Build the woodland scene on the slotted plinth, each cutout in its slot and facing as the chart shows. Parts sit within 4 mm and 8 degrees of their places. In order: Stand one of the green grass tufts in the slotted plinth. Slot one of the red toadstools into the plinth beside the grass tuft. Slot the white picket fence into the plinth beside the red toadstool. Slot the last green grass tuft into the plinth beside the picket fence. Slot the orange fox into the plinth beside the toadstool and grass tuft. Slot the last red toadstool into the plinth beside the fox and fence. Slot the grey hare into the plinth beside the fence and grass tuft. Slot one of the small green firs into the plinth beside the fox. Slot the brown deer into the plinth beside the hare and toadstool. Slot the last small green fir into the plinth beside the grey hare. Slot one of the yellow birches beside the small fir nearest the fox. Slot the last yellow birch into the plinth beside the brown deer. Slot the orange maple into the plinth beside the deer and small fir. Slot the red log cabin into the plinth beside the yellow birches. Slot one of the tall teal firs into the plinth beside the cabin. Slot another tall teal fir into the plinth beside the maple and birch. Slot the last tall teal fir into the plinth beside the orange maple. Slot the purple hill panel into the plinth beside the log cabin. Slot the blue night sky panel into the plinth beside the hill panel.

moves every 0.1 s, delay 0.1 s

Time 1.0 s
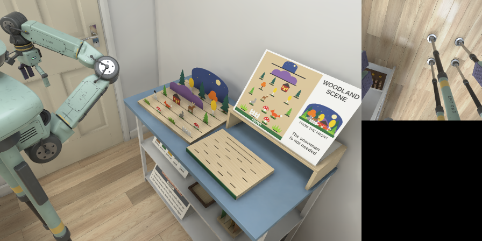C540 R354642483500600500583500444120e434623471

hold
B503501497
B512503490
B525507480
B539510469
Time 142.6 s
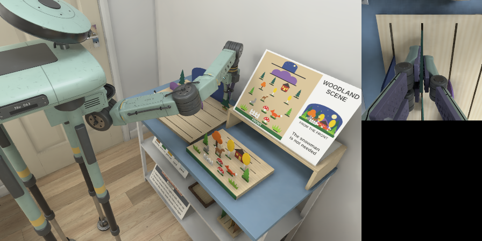C540 R566677509500600500423501436002e512634439

R500498500
hold
hold
R500490499
R500478498
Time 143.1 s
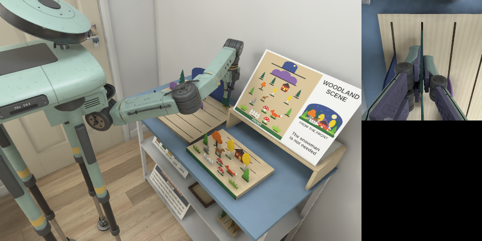C540 R566676509500600500423500436002e512634439

R499464496
R499455492
R497451483
R496456473
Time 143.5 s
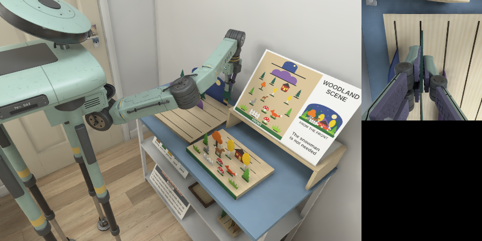C540 R566660507500600501423501436002e509625440

R495468460
R495481451500501501500
R499493446500502501500
R503499443
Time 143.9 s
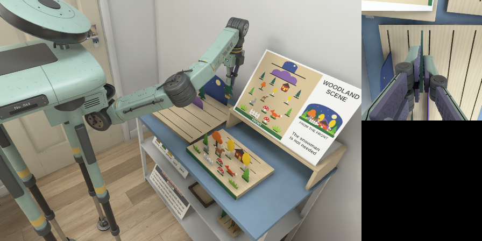C540 R563649492501600501423501436002e505621431

R508504444499502501500
R512507445
R515510446500502500500
R517511448500502500500
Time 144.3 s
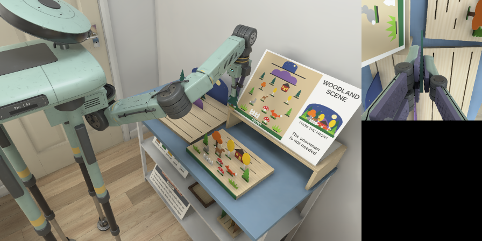C540 R566650469500600500422500438002e501623417

R518513448500502500500
R518515449499502500500
R517517449
R515519451500501499500
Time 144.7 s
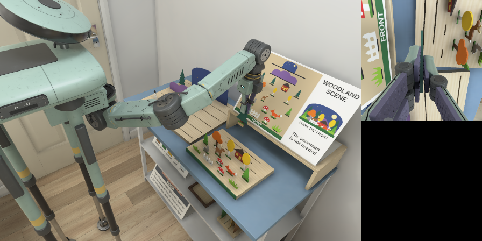C540 R573655447500600501420500440002e498627408

R513523450500502499500
R512525451
R510527454499501500500
R508528457499501500500
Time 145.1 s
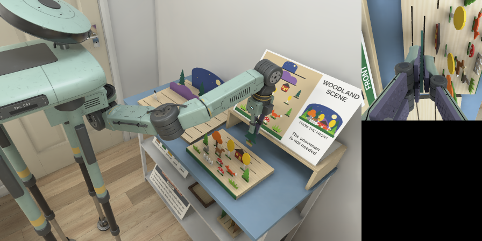C540 R578665424500600501418501442002e495633400

R506528463
R504524474
R502519485
R501514494
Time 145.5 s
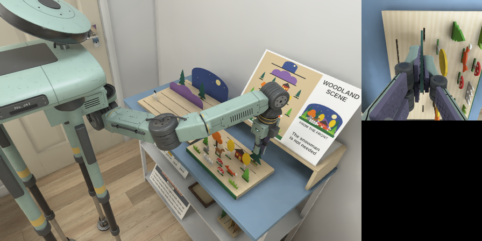C540 R580675411500600500418500443002e494638396

R500508499
hold
hold
hold
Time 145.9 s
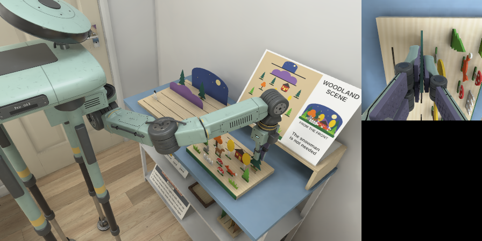C540 R580679409500600500418500443002e494640395

R501503500
R501506500
R500507500
R499506500
hold
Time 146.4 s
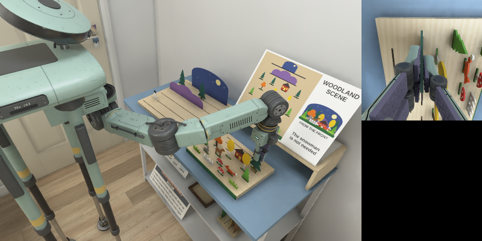C540 R581681409500600500418500443002e494641395

hold
hold
R500504500
R501507500
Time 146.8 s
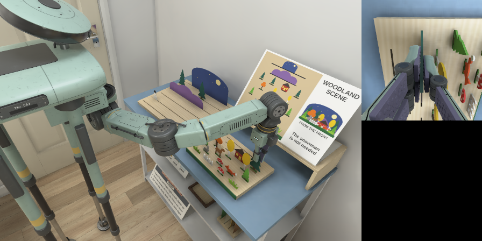C540 R580682409500600500418500443002e493641394

R501507500
R500503500500500500510
R500501500
R500500500500500500504
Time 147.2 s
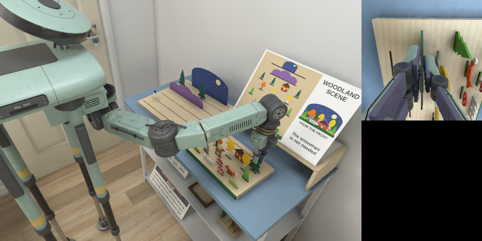C540 R581684409500600500418500443012e494642394

hold
R500498500
R500490500500500500504
R500480500
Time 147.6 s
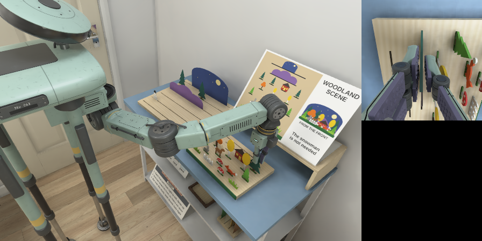C540 R581684409500600500418500443007e494642394

R500468500
R499461502
R497462510
R493470520
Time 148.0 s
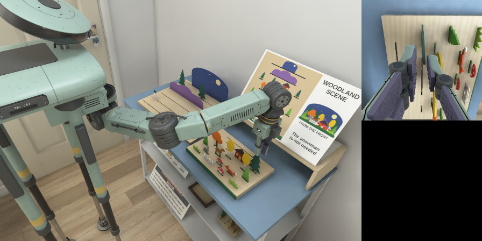C540 R580670410500600500418500443013e494636397

R489478534
R485480545500499500511
R482483551
R483485550
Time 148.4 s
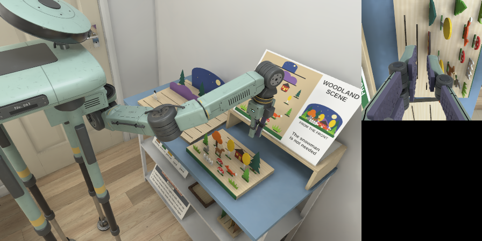C540 R575660428501600500418500442016e494629400

R483488552
R482491553501499501500
R481493553501498500500
R482495552
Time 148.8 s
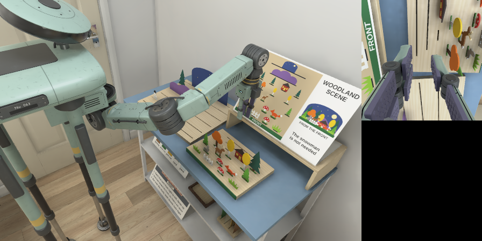C540 R569656447500600500419500441024e495627404

R482497553500499500500
R482498553500498501500
R482498554
R483499552
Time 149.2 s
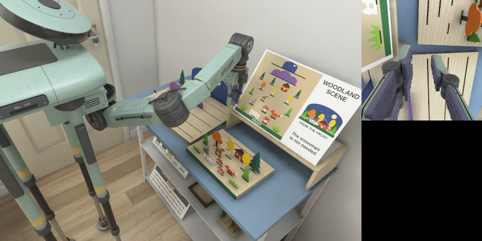C540 R561654472500600500420500439024e500624413

R482501554501499500500e509494525
R482503553501498500500e508494526
R481503554
R483504552500499500500
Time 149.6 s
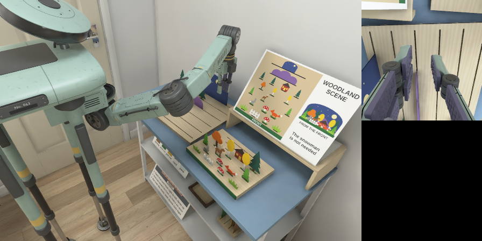C540 R553655495500600500422500438024e504622424

R483506552500499500500
R482508553
R482511552501499500500
R482513552501498500500
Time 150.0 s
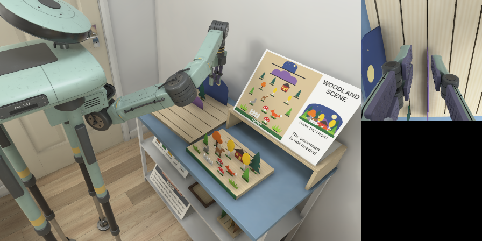C540 R546658517500600500422500437024e507622439

R483515550
R484516547
R487516540
R489516533
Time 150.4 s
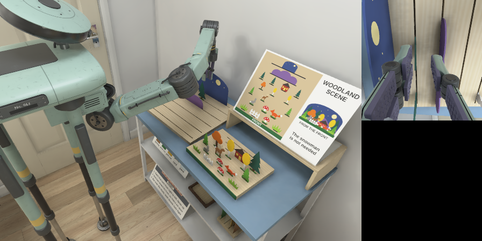C540 R541664534500600500423500436024e509624451

R493514520
R496512510
R499506503
R500502501
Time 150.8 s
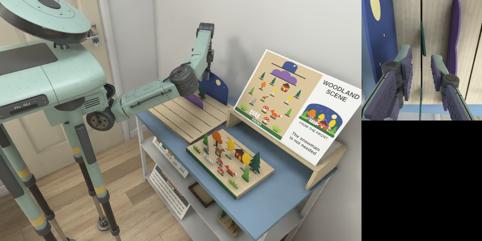C540 R538670542500600500423500436024e510627458

hold
hold
R501506497500499500500
R500514496
R501522497
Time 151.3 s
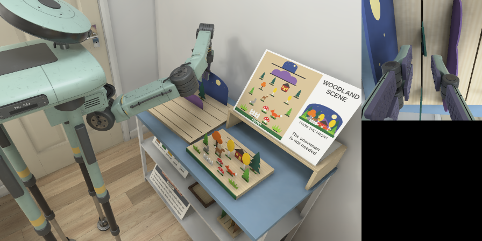C540 R538671541500600500424500435024e511628457

R500527499
R501528500
R501526500
R501519500
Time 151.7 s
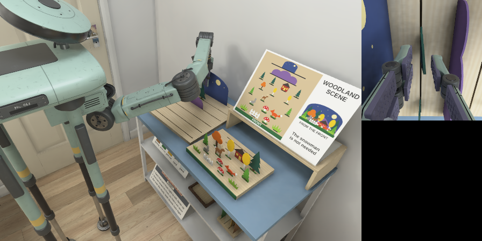C540 R539682541500600500424500435024e513633455

R501511501
hold
hold
R500500500
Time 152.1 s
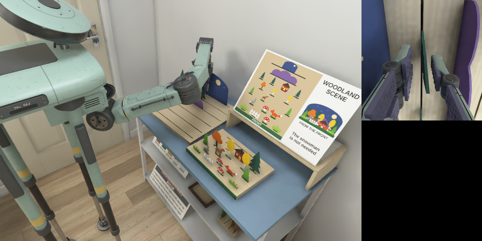C540 R539686541500600500424500435024e513634455

R500500500500500500476
hold
hold
hold
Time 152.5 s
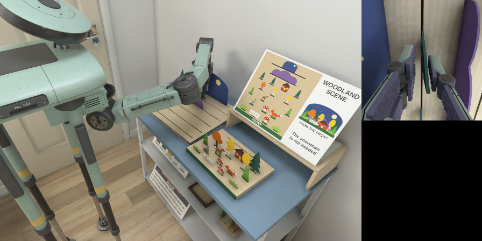C540 R539686541500600500424500435009e513634455

hold
hold
hold
hold
